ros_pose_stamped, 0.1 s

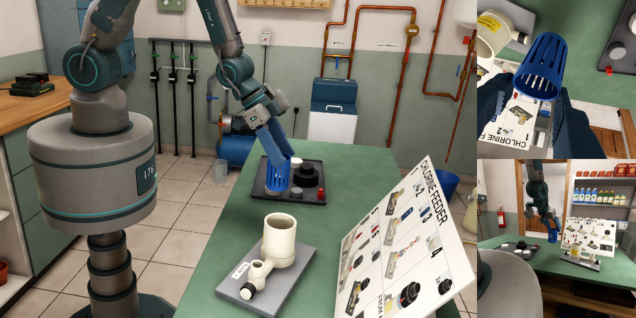R 565 -53 1004, 59 -13 -80, 23 97 1, 58. Camera 576 -982 1386, -13 91 -40, 99 16 3
pose: {position: {x: 0.5649, y: -0.0531, z: 1.0036}, orientation: {x: 0.110, y: 0.941, z: -0.034, w: 0.317}}
gripper: {position: 0.0578}

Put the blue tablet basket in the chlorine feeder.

pose: {position: {x: 0.5674, y: -0.1041, z: 1.0121}, orientation: {x: 0.170, y: 0.931, z: -0.059, w: 0.317}}
gripper: {position: 0.0487}
